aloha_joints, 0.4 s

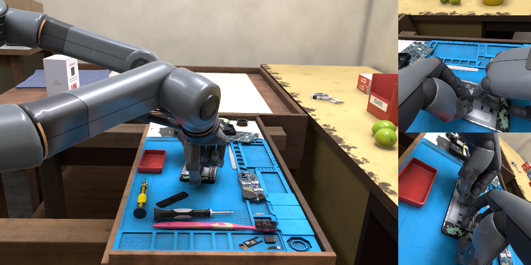R joints 52 32 -35 64 67 -62 -24, 726 -155 6, 0 0 -100, 67 74 0, 6, tips 17 28 109, 25 58 110, 6 44 64, -13 42 57. L joints 83 10 -100 20 -60 37 -143, 745 -93 21, -10 -48 -87, -98 -11 18, 0, tips 15 -39 123, 24 -49 124, 6 -47 120, -13 -42 61. Torso joints 496. Camera 451 -746 353, 39 85 -36, 91 -40 3
[1.453, 0.177, -1.744, 0.357, -1.046, 0.647, -2.494, 0.00, 0.015, -0.039, 0.123, 0.024, -0.049, 0.124, 0.006, -0.047, 0.120, -0.013, -0.042, 0.061, 0.906, 0.559, -0.617, 1.121, 1.166, -1.078, -0.416, 0.07, 0.017, 0.028, 0.109, 0.025, 0.058, 0.110, 0.006, 0.044, 0.064, -0.013, 0.042, 0.057, 0.496]

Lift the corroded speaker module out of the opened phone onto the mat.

[1.432, 0.152, -1.740, 0.319, -1.036, 0.652, -2.522, 0.00, 0.016, -0.043, 0.122, 0.024, -0.052, 0.125, 0.006, -0.051, 0.123, -0.013, -0.041, 0.062, 0.919, 0.561, -0.611, 1.121, 1.170, -1.089, -0.411, 0.00, 0.020, 0.047, 0.099, 0.024, 0.039, 0.098, 0.006, 0.045, 0.064, -0.013, 0.043, 0.057, 0.495]
